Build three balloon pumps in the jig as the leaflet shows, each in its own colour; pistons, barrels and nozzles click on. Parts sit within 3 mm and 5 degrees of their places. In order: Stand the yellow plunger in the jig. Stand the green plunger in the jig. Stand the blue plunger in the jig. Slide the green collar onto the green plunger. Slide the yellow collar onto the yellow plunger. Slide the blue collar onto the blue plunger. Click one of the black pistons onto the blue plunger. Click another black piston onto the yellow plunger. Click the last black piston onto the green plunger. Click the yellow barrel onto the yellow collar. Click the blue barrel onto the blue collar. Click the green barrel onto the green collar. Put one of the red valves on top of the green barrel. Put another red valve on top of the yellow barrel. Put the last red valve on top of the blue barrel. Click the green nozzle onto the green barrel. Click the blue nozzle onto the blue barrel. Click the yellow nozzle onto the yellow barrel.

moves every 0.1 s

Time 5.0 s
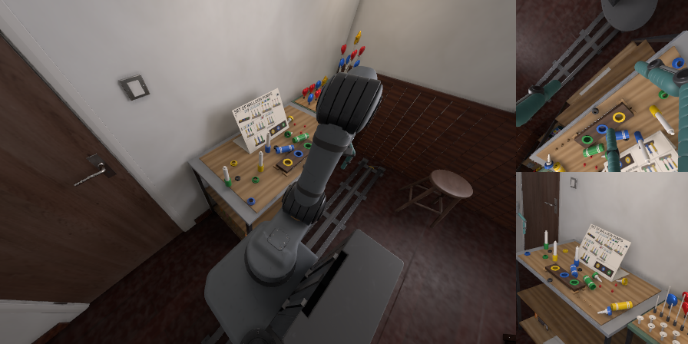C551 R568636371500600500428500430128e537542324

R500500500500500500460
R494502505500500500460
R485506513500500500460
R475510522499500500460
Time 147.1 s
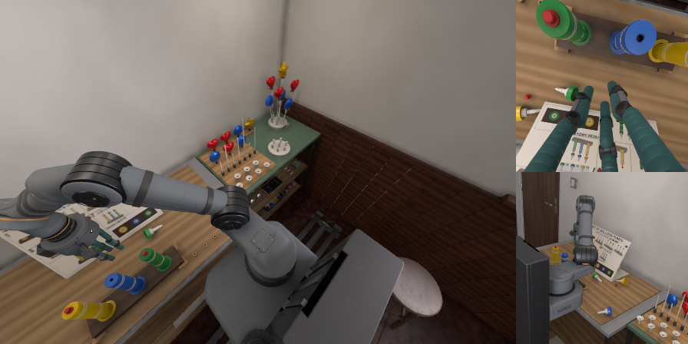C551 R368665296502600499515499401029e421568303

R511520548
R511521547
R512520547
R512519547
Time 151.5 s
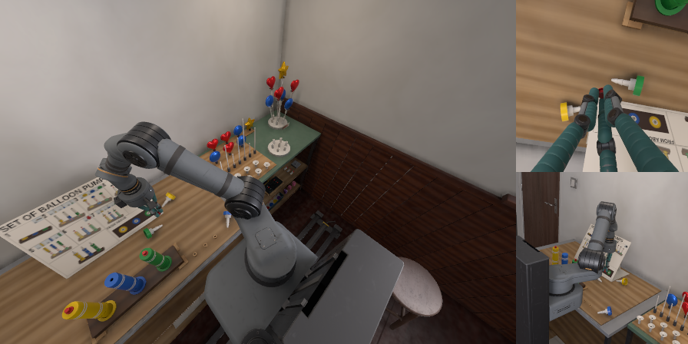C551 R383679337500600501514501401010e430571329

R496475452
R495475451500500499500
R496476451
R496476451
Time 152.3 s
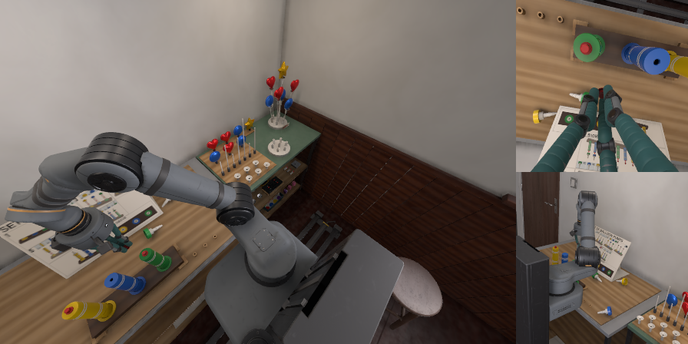C551 R379658294501600501514501401010e432560304

R497482449500500501500
R497487451
R497493459
R498499470
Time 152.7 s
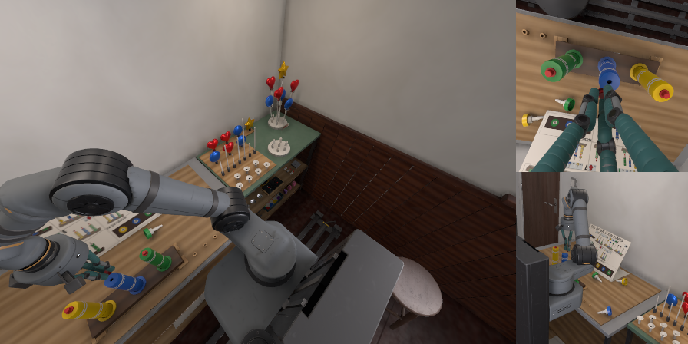C551 R378653274500600501514501401010e431558293

R499501484
hold
R500500501499500501500
R500500501
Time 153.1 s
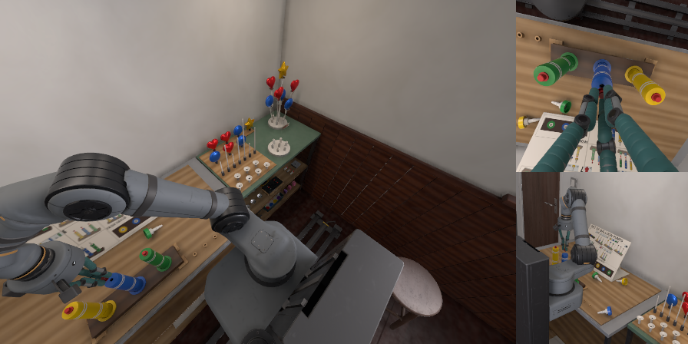C551 R378653272500600501514501401010e430559290

hold
hold
R500500500
R500503500
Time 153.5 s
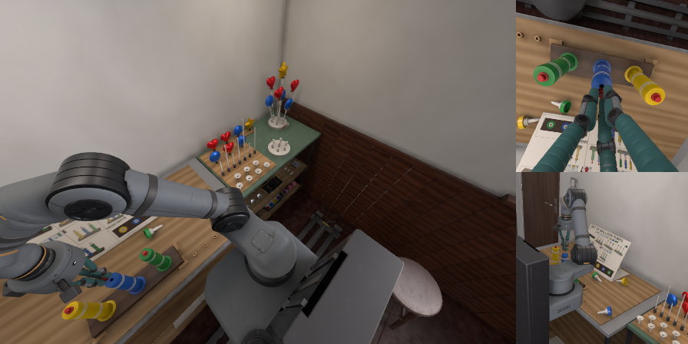C551 R378653272499600501514501401010e431559291

R500509500
R500513500
R500512500
R500510500
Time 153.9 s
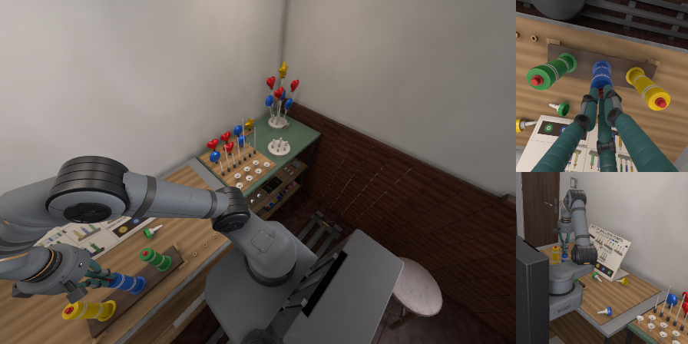C551 R378658272500600501514501401010e430560290

R501509501
R501508501
hold
hold
R500503500
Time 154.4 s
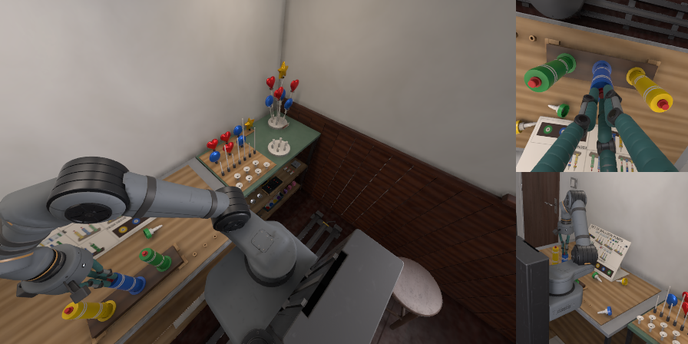C551 R378660272499600500514500401010e429561290

R500501500500499499511
hold
R499501500500500500500
R500500500
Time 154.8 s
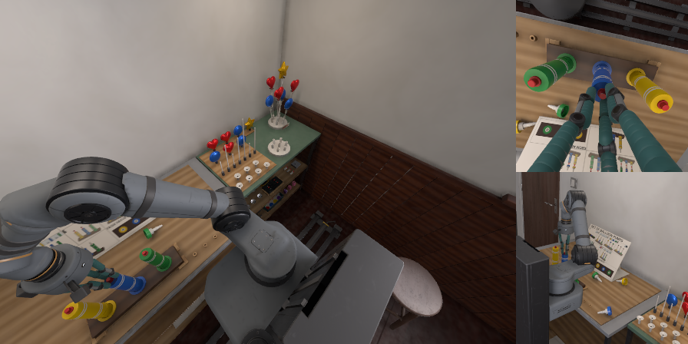C551 R378660272500600500515500401021e429561290

R500498500500500500540
R500489502500500500540
R499480505500500500540
R497480516499499500540
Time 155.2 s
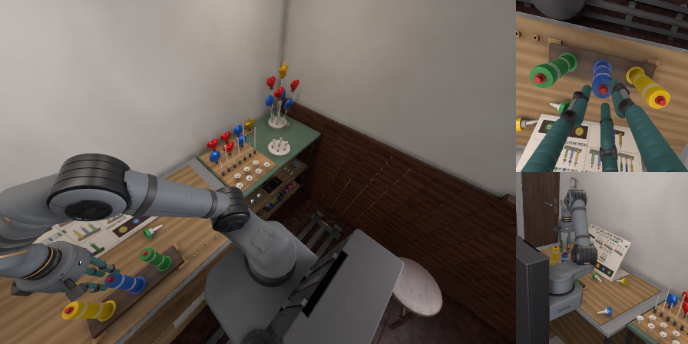C551 R378655273500600500515500401041e430559291

R495487528499498500535
R492500540499497500500
R491511545499496500500
R492521545499496499500
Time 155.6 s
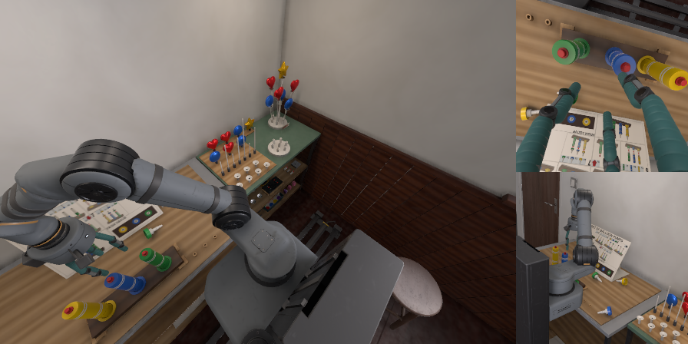C551 R375654288500600499519499402076e430559300

R493527542500496499500
R494532539500496500500e491519523
R494534538501496501500
R495534538501496501500
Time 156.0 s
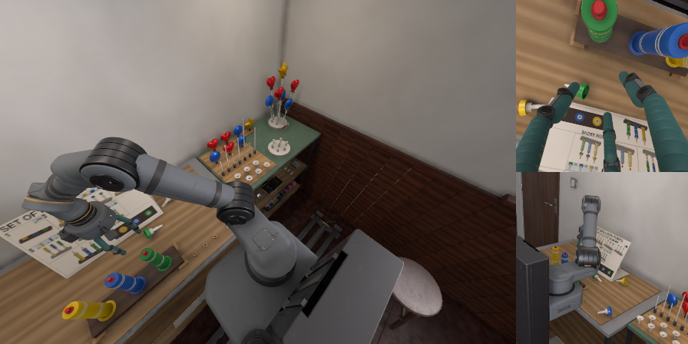C551 R373668306501600498525498403076e425567310

R494534537501496501500
R494535536501496501500
R495533534501496501500
R497526528501497501500
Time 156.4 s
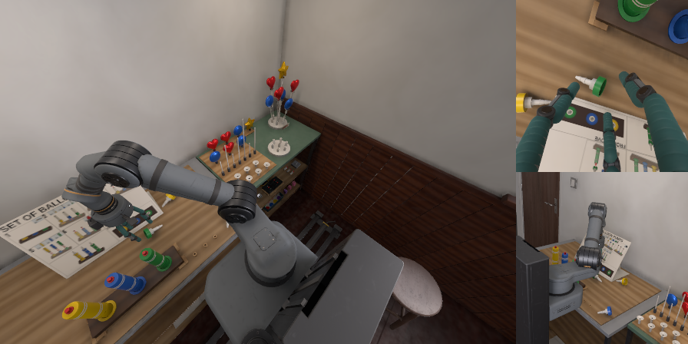C551 R371683322501600499531499405076e420577319

R498519520501498501500
R498510510
hold
hold
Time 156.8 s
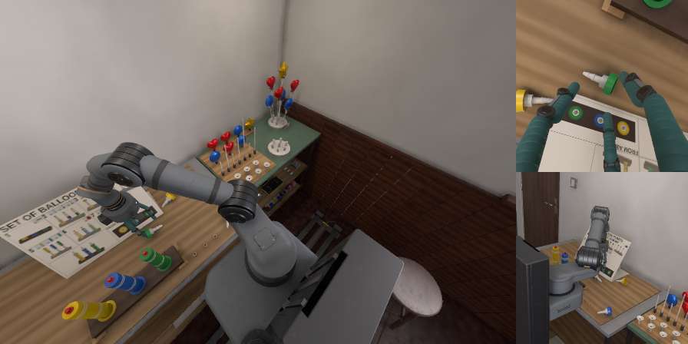C551 R370688327500600500533500406076e419580322

hold
hold
R501512500
R501524500
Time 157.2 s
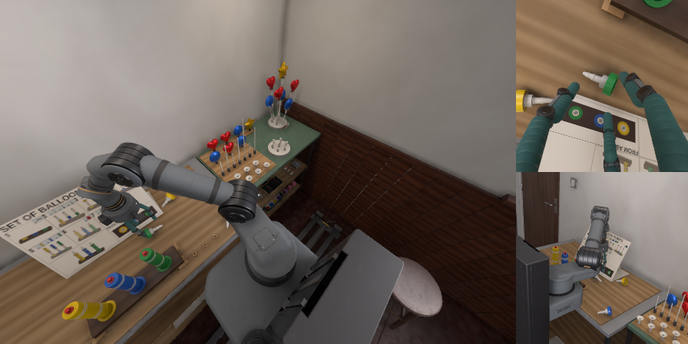C551 R370690327500600500533500406076e418581322

R500529500
R499528500
R500522500
R500515500
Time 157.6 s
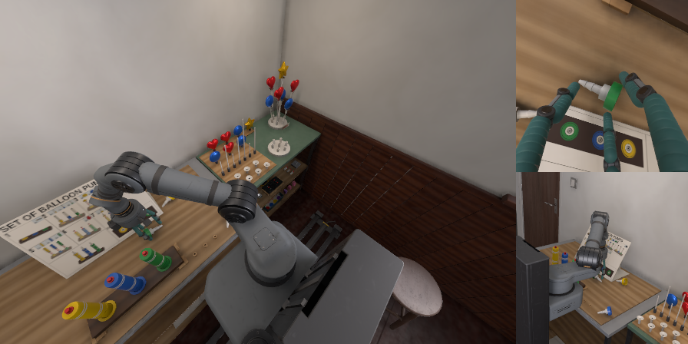C551 R370702327500600500533500406076e415589322

R500507500
hold
hold
R500500500500500500460
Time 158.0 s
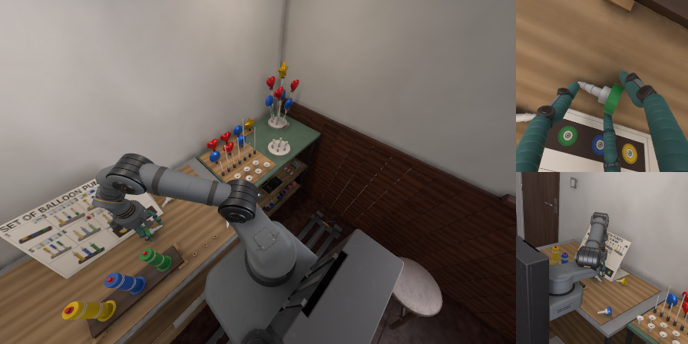C551 R370703327500600500533500406075e415590322

R500500500500500500460
R500500501500500500460
R500500500500500500460
R500500500500500500460
